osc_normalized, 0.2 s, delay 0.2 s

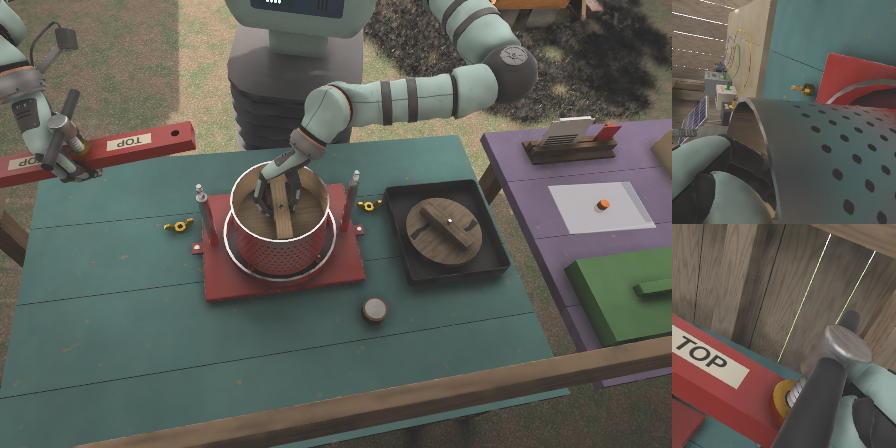R 551 -256 250, -7 41 -91, 99 17 0, 7, tips 13 28 101, 18 52 102, 4 45 103. L 499 9 107, 54 12 -83, -23 97 -1, 26, tips 13 -19 105, 18 -57 106, 4 -58 105. Base. Camera 931 62 775, -52 6 -85, -5 99 10

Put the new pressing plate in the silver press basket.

[0.000, 0.000, 0.000, 0.000, 0.000, 0.000, 1.00, 0.000, 0.000, 0.000, 0.000, 0.000, 0.000, 0.000, 0.000, 0.000, 0.003, -0.003, 0.188, 0.000, 0.000, 0.000, 0.04, 0.001, 0.046, 0.000, 0.000, -0.049, 0.000, 0.000, -0.041, 0.000, 0.000, 0.000, 0.000]
